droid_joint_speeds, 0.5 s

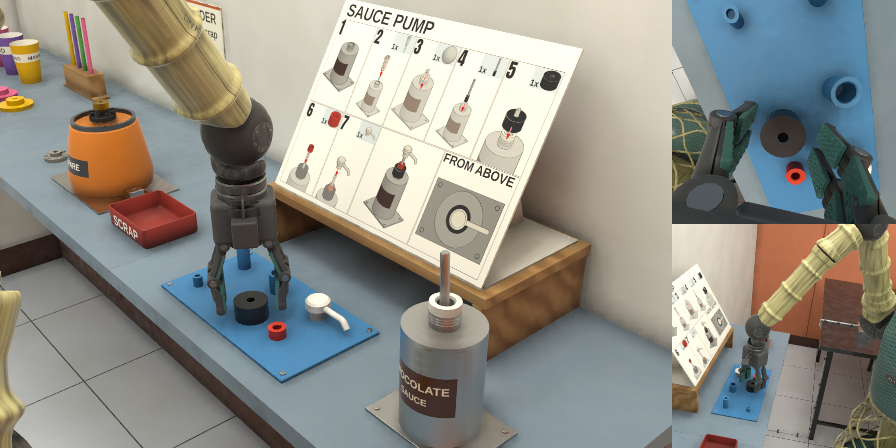R joints 150 -8 -12 119 23 -35 -42, 641 -278 41, 1 0 -100, 27 -96 1, 66. Torso joints 465. Camera -241 -538 599, 88 14 -45, 15 -99 -2

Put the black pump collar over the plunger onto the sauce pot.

[-0.01, 0.00, 0.00, 0.00, 0.00, 0.00, 0.00, 0.62, 0.000]
